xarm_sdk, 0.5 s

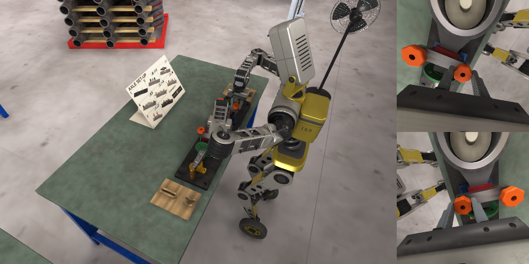R 318 -83 989, 0 1 -100, 100 0 0, 39. L 319 186 990, 0 -1 -100, -99 -17 0, 40. Base. Camera 56 985 1933, 29 -61 -74, -90 -44 1
right.set_servo_cartesian([318.3, -83.4, 989.1, 179.9, -0.3, 90.3])
right.set_gripper_position(303)
left.set_servo_cartesian([319.0, 185.9, 989.8, 179.9, -0.7, -80.2])
left.set_gripper_position(306)
base.move(0.0, 0.0, 0.0)

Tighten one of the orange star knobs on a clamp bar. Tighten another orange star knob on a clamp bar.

right.set_servo_cartesian([317.7, -84.0, 988.9, 180.3, -1.0, 32.2])
right.set_gripper_position(227)
left.set_servo_cartesian([318.9, 186.0, 989.7, 180.6, -0.6, -136.4])
left.set_gripper_position(230)
base.move(0.2, 0.0, 0.0)
